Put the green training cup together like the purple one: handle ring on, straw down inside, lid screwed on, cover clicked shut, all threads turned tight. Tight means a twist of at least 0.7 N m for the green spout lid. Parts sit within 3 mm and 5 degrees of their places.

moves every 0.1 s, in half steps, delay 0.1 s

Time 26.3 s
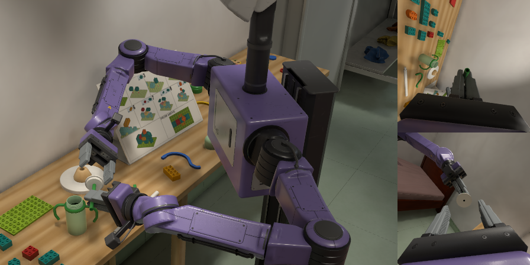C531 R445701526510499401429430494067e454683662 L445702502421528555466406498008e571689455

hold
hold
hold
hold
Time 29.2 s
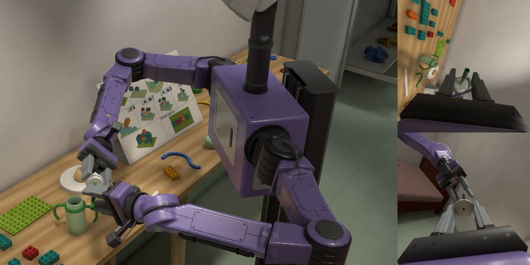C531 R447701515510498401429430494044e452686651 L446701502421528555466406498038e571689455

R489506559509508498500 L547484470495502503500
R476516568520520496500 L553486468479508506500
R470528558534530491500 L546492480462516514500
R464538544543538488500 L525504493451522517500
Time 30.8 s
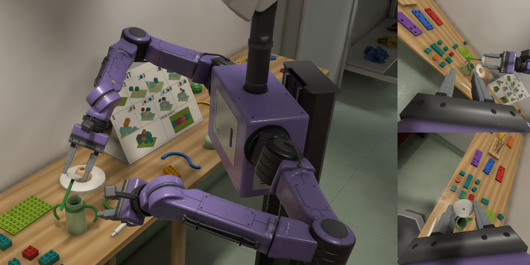C531 R426720547468583455406465501044e455670656 L454706500433555549521450584038e573689455

R480514553546528464500 L490516499451530519500
R483510549543528461500 L489518497451532519500
R486506546539526460500 L487518494453532519500
R490502539534524462500 L488516492457528517500
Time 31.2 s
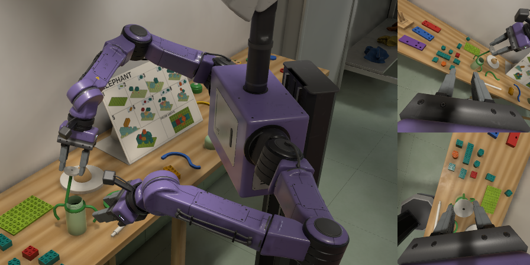C531 R422723556483597484402485511044e456664646 L452709499435561544541480589038e569688455

R491498529526518470500 L489512495467520513500
R495498517516510482500 L493506496479512508500
hold
hold
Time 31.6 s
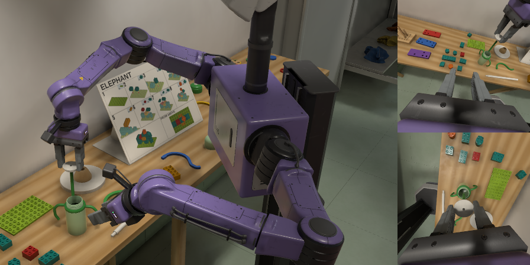C531 R421723561499600499402499520044e457663637 L451711498435564540553500585038e567687454

hold
R500500500500500500500
R500502500
R500520500
R502544501
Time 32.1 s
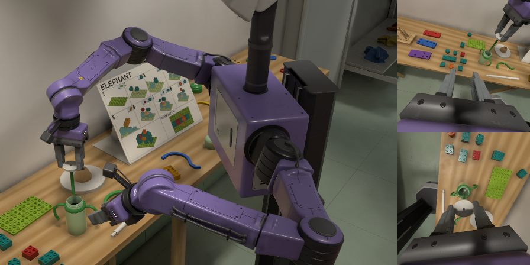C531 R421723561500600500402500520044e457663637 L451711498435564540553500585038e567687454

R501568502502500501500
R499582502
R499590502
R502592501502500499500
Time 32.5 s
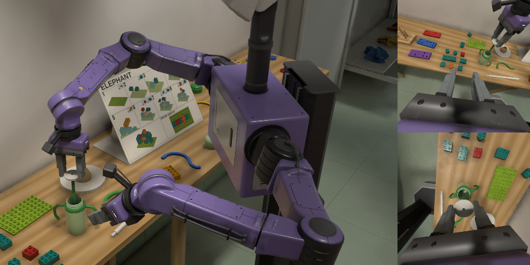C531 R421732561500600500402499520044e456667636 L451711498435564540553500585038e567687454

R502586501
R502576501
R500556500
R500536500
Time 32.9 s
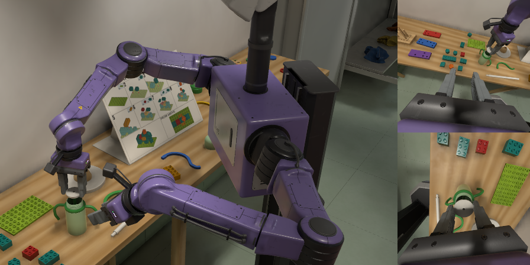C531 R421747561500600502402500520044e454675635 L451711498435564540553500585038e567687454

R500516500
R500506500
hold
hold
R500500500500500500518
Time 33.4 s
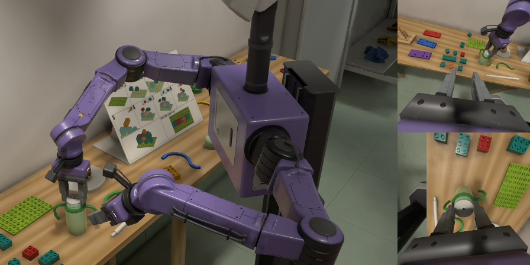C531 R421752561500600501402500520044e454677635 L451711498435564540553500585038e567687454

hold
hold
hold
R501484504498500499500
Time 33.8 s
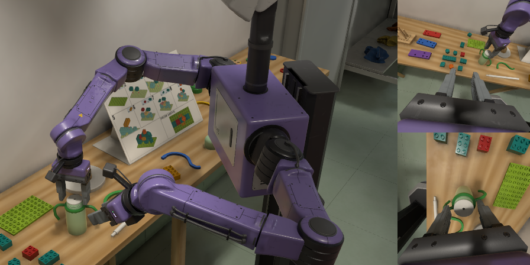C531 R421752561500600502402500520062e454677635 L451711498435564540553500585038e567687454

R501456511496500501500
R502436534483500501500
R509434567468498501500
R515440596451498502500 L501500502
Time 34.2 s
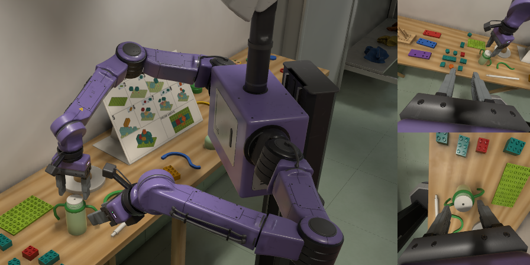C531 R421746562500600499402500520062e454674639 L451711498435564540553500585038e567687454

R522444609442498506500
R525442606437500508500
R524440595436504510500
R519438583436506512500
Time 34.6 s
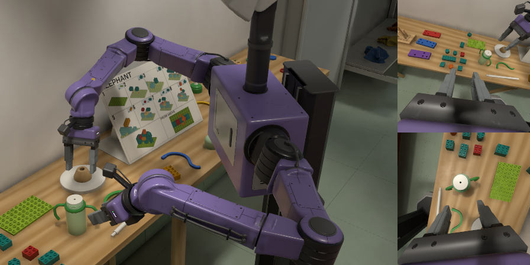C531 R424736579497595468402503518062e459676674 L451711498435564540553500585038e567687454

R513436577437506515500
R505440566443508516500
R499448552452508515500
R497464532466506511500
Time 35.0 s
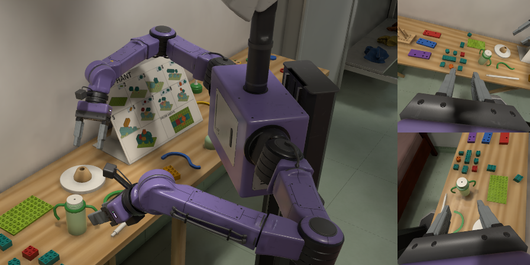C531 R427725593487576436402501521062e477684700 L451711498435564540553500585038e567687454

R497480516
hold
hold
hold
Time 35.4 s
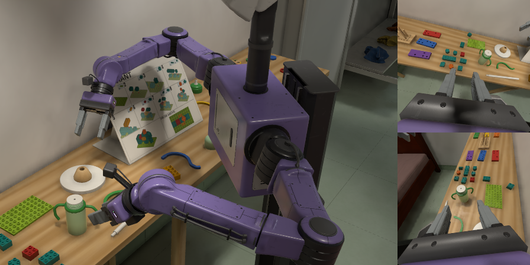C531 R427721597482565426403500523062e485687706 L451711498435564540553500585038e567687454

hold
B496500504
B485500516
B470499535
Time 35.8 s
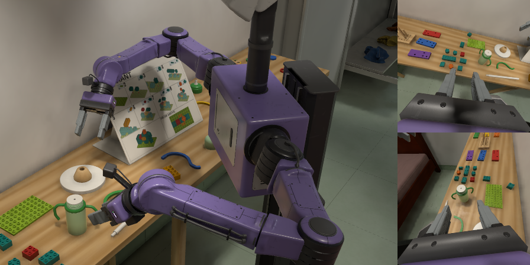C531 R427721598482565426403500523062e486687706 L451711498435565540553500585038e567687454

R506494500 L510494501 B455497558
B445495575
R508494495 L512496496 B439494578
B440494575
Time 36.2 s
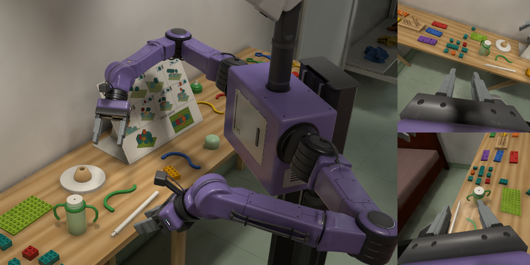C531 R445720585493565424400500510062e489687702 L483711490430564531541500591038e597687461

B445495567
B455495554
R495502501 B469496537
B485497517
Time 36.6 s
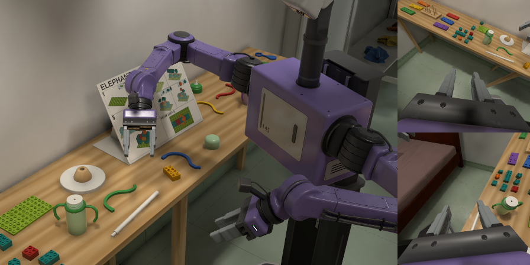C531 R469720573506565424400500493062e490687695 L523710486425564518524500597038e642688478

R492504501 L490504498 B489497495
R489506502 B479498479
L495500504 B462499465
L509492511 B450500454
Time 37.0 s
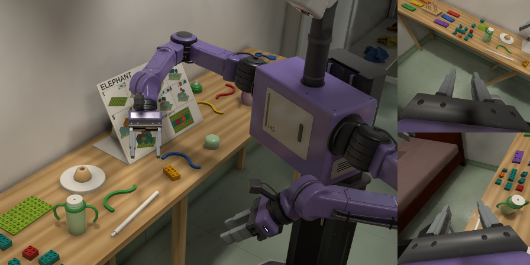C531 R472722577506565424400501493062e495687697 L525712489426565520525499597038e650687483

R514490511 B443500449
L504496505 B443501449
B450500452
B463500461
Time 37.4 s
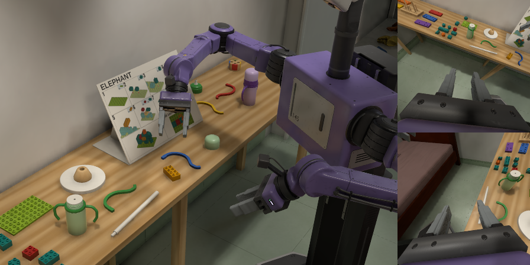C531 R491720606495564424400500506062e526687720 L532711513429564528537500593038e653687488

L495502496 B479499475
hold
R494504493 L496504494
hold
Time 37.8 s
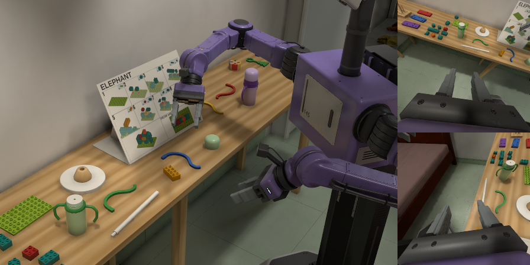C531 R497720617490564424401500513062e543687732 L532711522431564533543500590038e652687490

hold
hold
hold
hold
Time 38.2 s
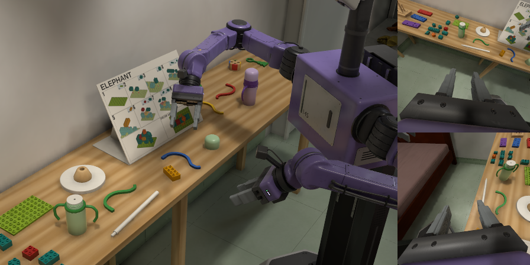C531 R497720616491565424401500512062e542687731 L533711521431564532542500591038e653687490

hold
L498500499
hold
hold
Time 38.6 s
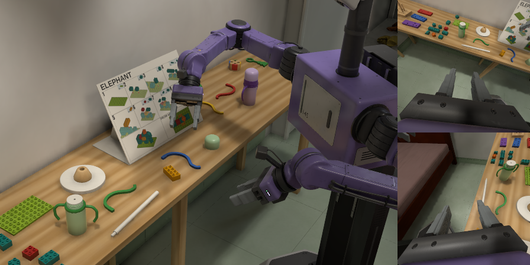C531 R497721616491565424401500512062e542687731 L532711520431564532542500591038e653687490

hold
B500500500 E498500
E482500
E454500
E419500
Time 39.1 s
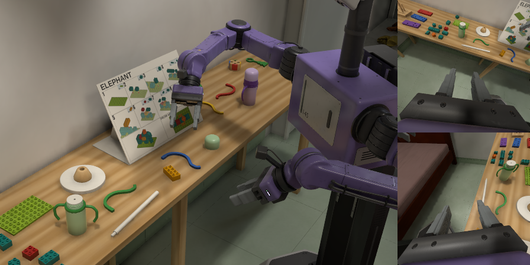C531 R497721616491565424401500512062e542687731 L532711520431564532542500591038e653687490

E389500
E371500
E370500
E386500
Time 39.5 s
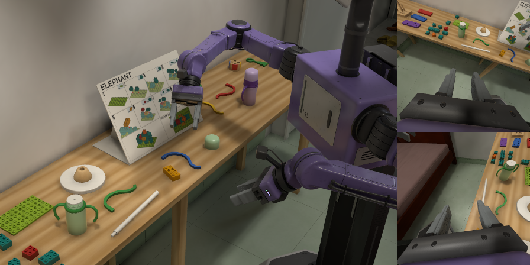C531 R497721616491565424401500512062e542687731 L532711520431564532542500591038e653687490

E417500
hold
hold
hold
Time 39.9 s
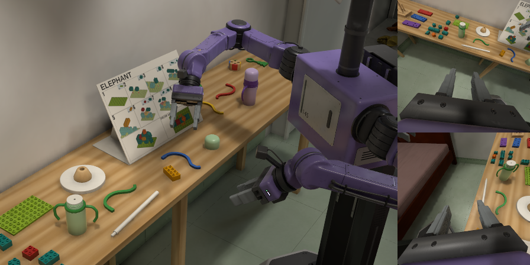C531 R497721616491565424401500512062e542687731 L532711520431564532542500591038e653687490

hold
hold
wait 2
R510500531505504498500
R519500566509508496500
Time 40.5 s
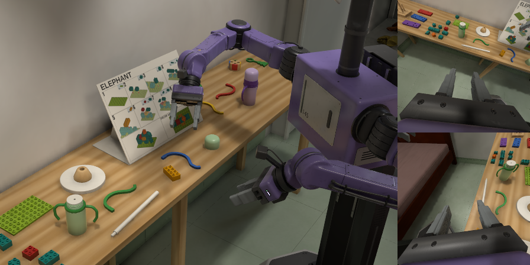C531 R497721616491565424401500512062e542687731 L532711520431564532542500591038e653687490

R528500606515512493500
R535502625518512492500
R536504637520514491500
R536506637522514490500
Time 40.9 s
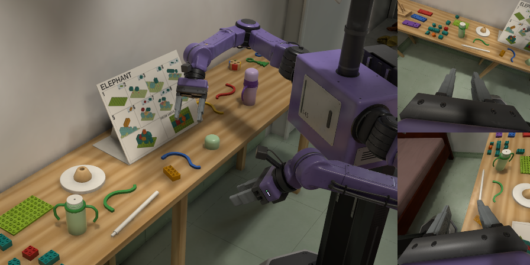C531 R500721630489570430402502518062e553688739 L532711520431564532542500591038e653687490

R535508640522514490500
R535508640521514488500
R533510641521514488500e601512520
R530510643522514490500e598504513
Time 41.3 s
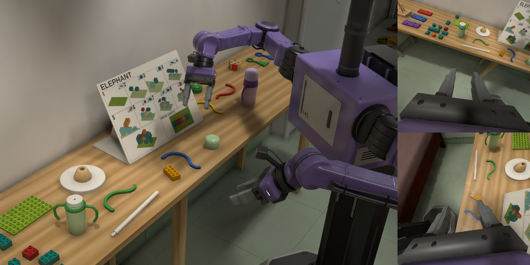C531 R506722654487578439404505527062e572693746 L532711520431564532542500591038e653687490

R530514643522514490500
R527516642522514490500
R523520643521514488500
R521522644521512488504
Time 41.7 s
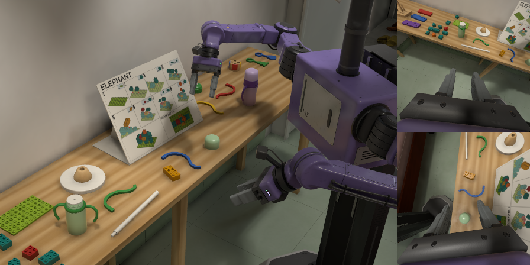C531 R511724678487586450407506535062e590694748 L532711520431564532542500591038e653687490

R517526644522512490500e559476495
R514528643520512491504e550472495
R510532643520514491500e537472494
R507534642520514491504e526474495
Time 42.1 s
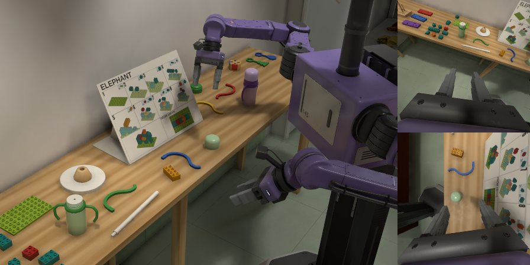C531 R515728703488592462410507543070e601691747 L532711520431564532542500591038e653687490

R505538641520512491500e518470496
R503540642520512491504
R500542641518512492500
R496544640518512492500
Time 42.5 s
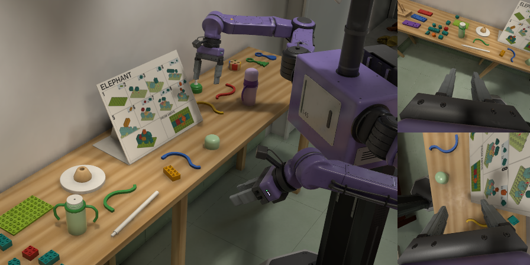C531 R516734727491596472414506551078e604686746 L532711520431564532542500591038e653687490

R493548639518512492500
R490550638519512494500
R489554635517512494500
R486556634517510494503
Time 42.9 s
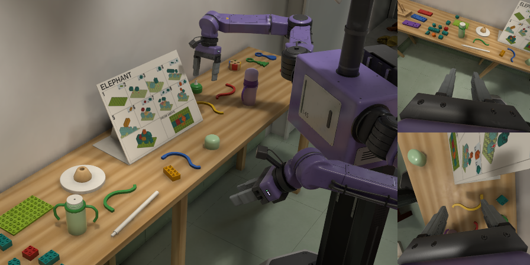C531 R515742750494598482418505557078e601684747 L532711520431564532542500591038e653687490

R483558633516510493500
R478560631516510493500
R477562629516510493500
R476562625515510495500
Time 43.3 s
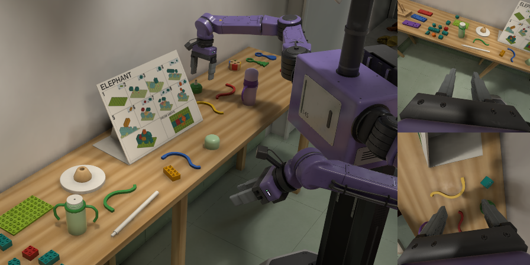C531 R512752773497600491422503563081e591686748 L533711520431564532542500591038e653687490

R480552610514508496500
R482540587512506497500
R489524553
R495510527506502499500
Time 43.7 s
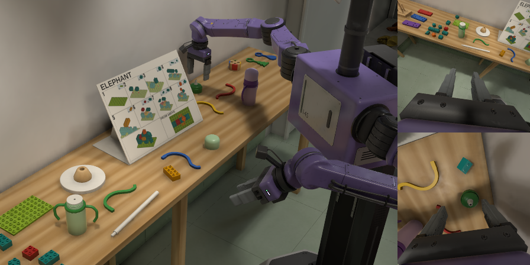C531 R508761792500600498426501567081e577689747 L532711521431564532542500591038e653687490

hold
hold
R500500500
R500506500500500500495
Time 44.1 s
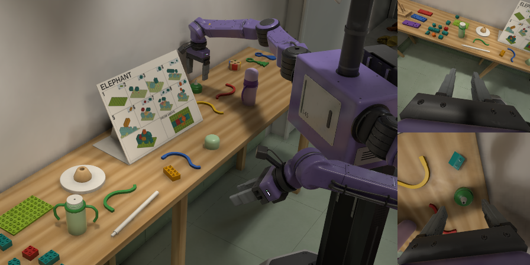C531 R508762795500600500426500567081e574690746 L533711520431564532542500591038e653687490

R497528497
R496552495500500500497
R494570496
R497576497500498500500
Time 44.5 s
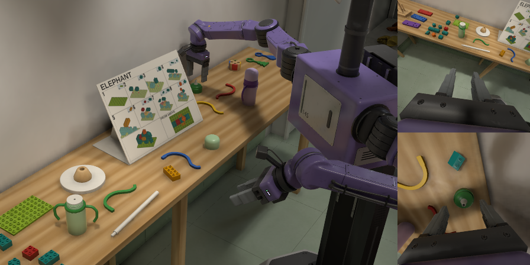C531 R507766795500600500426500567073e572691746 L533711520431564532542500591038e653687490

R497564499
R499548498
R500526500
hold
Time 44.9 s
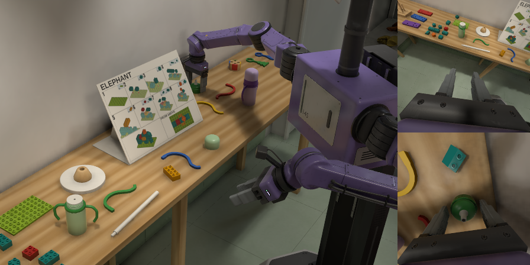C531 R507778794501600500426500567073e567693744 L532711520431564532542500591038e653687490

hold
R500498500501500502460
R500498500500500500460
R500500500500500500460
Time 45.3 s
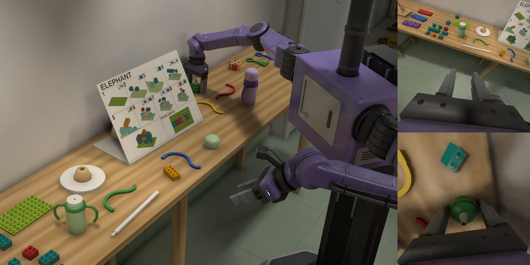C531 R507779794500600500426500567061e567693744 L532711520431564532542500591038e653687490

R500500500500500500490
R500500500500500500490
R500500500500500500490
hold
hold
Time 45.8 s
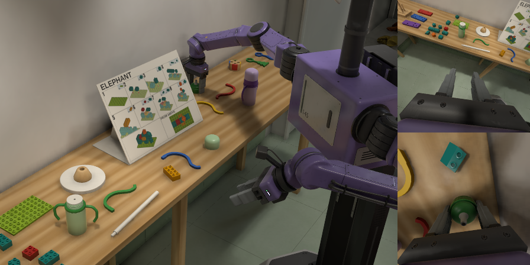C531 R507779794500600500426500567057e567693744 L532711520431564532542500591038e653687490

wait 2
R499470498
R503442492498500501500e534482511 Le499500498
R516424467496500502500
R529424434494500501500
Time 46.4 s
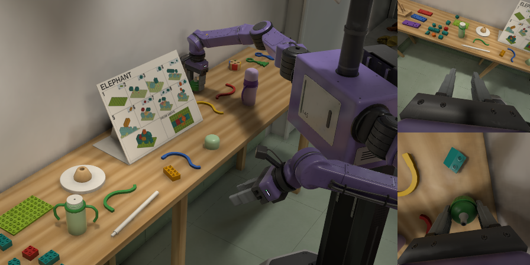C531 R507774794500600500426500567057e569693745 L532711521431564532542500591038e653687490

R539438403492500501500
R546454384491500500500
R550468374488500499500
R550474368487500499500
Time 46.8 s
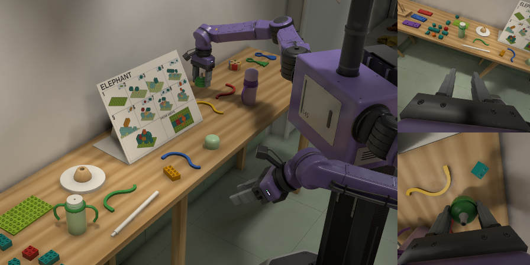C531 R513764778499600496426502567057e586688748 L533711520431564532542500591038e653687490

R547476367485500500500e575484492
R544474364485500500500
R537472363484500498500
R530470359482502499500
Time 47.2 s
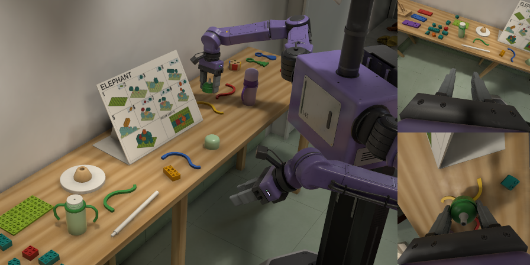C531 R521759755498599489426506567057e601685747 L533711520431564532542500591038e653688490

R522468360482502499500
R515468359480500500500
R507464361480500500500
R500462359480500500500
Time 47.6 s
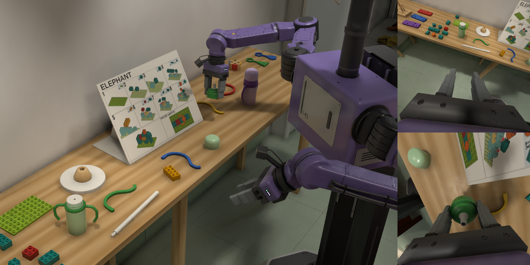C531 R525754732498598480426512566057e608686745 L533711520431564532542500591038e653688490

R489460360480500500500e485516507
R481458361478500501500e467518509
R469456365477500502500
R458456370477500502500
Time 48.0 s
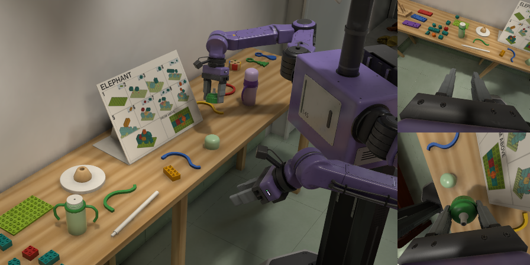C531 R523747708497595469426519565057e606688746 L533711520431564532542500591038e653687490

R446454375477500502500
R437452379477500502500
R429450383477500502500
R424450385477500502500
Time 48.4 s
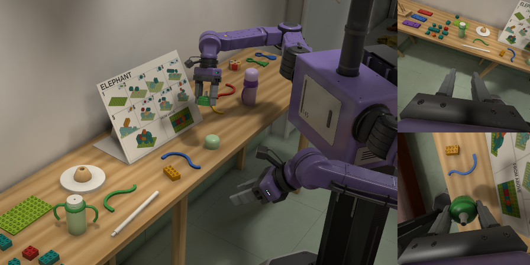C531 R513739687496590457426526562057e593692748 L533711520431564532542500591038e653687490

R421450389475500503500
R419450394477502502500
R428456410478502501500
R441464428483502501500
